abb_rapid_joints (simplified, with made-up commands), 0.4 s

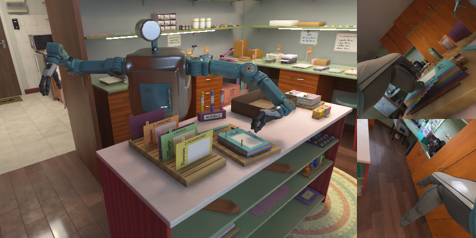R joints -38 83 81 113 87 -84 16, 432 -477 1049, 0 0 -100, 100 0 0, 96, tips 15 -12 123, 21 106 124, 4 106 125. L joints 92 85 -125 51 26 85 57, 436 562 881, 50 -51 -70, -50 50 -71, 15, tips 15 -32 124, 21 -61 125, 4 -62 125. Torso joints 215. Base. Camera 1562 395 1385, -91 -17 -38, -17 99 -3
T_ROB_R: MoveAbsJ [-38.0,82.9,80.8,113.5,87.1,-84.3,16.5], v10, fine, tool0;
T_ROB_R: g_MoveTo 96.0;
T_ROB_R: Set_thumb [15.0,-12.0,123.1];
T_ROB_R: Set_index [21.2,105.6,124.3];
T_ROB_R: Set_middle [4.0,106.3,125.3];
T_ROB_L: MoveAbsJ [91.6,84.9,-124.6,50.5,25.9,85.1,56.7], v10, fine, tool0;
T_ROB_L: g_MoveTo 14.8;
T_ROB_L: Set_thumb [15.0,-31.7,124.3];
T_ROB_L: Set_index [20.9,-61.3,125.3];
T_ROB_L: Set_middle [3.9,-61.8,124.8];
Set_torso [214.8];
Set_base [0.0,0.0,0.0];

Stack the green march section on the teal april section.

T_ROB_L: MoveAbsJ [98.4,102.4,-116.1,85.1,19.5,48.7,58.0], v400, fine, tool0;
T_ROB_L: g_MoveTo 15.2;
T_ROB_L: Set_thumb [15.0,-31.9,124.3];
T_ROB_L: Set_middle [3.9,-61.9,124.8];
Set_base [0.0,-0.1,0.0];
